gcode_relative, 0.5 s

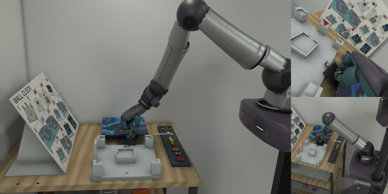R 531 -227 882, 0 0 -100, 100 0 0, 0, tips 15 37 125, 16 56 126, 6 43 74, -10 40 66, -21 39 59. Base. Camera 599 789 1352, -12 -95 -28, -99 11 4

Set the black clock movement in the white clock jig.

G91 G1 X0.4 Y17.5 Z6.9 A-10.7 B0.1 C-0.6 S0.0
M100 (thumb) 0.1 5.3 -1.5
M100 (index) 0.8 -4.4 -1.9
M100 (middle) 0.1 0.2 -5.1
M100 (ring) 0.1 -0.1 -5.2
M100 (little) 1.2 0.0 -4.9
